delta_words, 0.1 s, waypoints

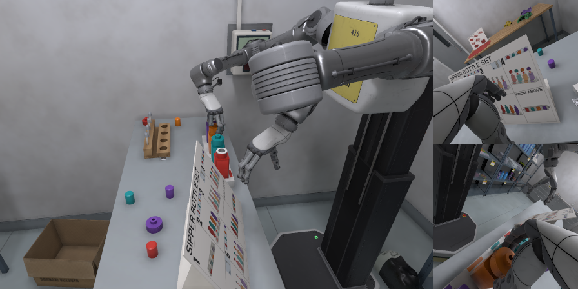R -4 547 1064, -1 100 0, 44 0 -90, 60, tips 12 13 134, 26 89 136, 7 89 136, -11 44 71. L 129 489 675, 0 100 0, 89 0 46, 104, tips 9 10 133, 25 -112 135, 6 -113 135, -11 -113 131. Base. Camera 696, 0 51 86, 100 -1 0

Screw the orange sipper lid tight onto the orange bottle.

R up 2 ccw 12 tipright 1 close 16t502508500i500490500m500490500r500500500 L right 1 near 1 tipaway 0t500500500m500500500r500500500 B500500500
